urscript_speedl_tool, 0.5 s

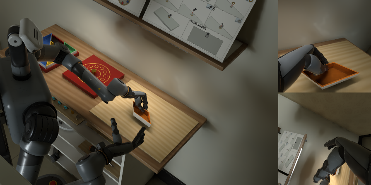R 74 993 836, 11 -13 99, 95 31 -7, 96, tips 17 -13 122, 29 106 123, 6 107 125, -18 107 121. L 185 1343 1259, 42 84 -35, -63 -1 -77, 0, tips 16 -39 123, 24 -52 125, 6 -52 124, -13 -40 63. Base. Camera 1399, 8 69 71, 99 -12 0

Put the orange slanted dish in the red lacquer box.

speedl(in_tool([0.000, 0.000, 0.000, 0.00, 0.00, 0.00]), a=5) # right
rq_move(0) # right
set_thumb([0.000, 0.000, 0.000]) # right
set_index([0.000, 0.000, 0.000]) # right
set_middle([0.000, 0.000, 0.000]) # right
set_ring([0.000, 0.000, 0.000]) # right
speedl(in_tool([0.028, 0.007, -0.067, 0.28, 0.01, -0.42]), a=5) # left
rq_move(255) # left
set_thumb([0.002, -0.011, -0.010]) # left
set_index([-0.001, 0.005, -0.005]) # left
set_middle([0.000, 0.005, -0.004]) # left
set_ring([0.000, 0.000, -0.007]) # left
set_base([0.000, 0.000, 0.000])
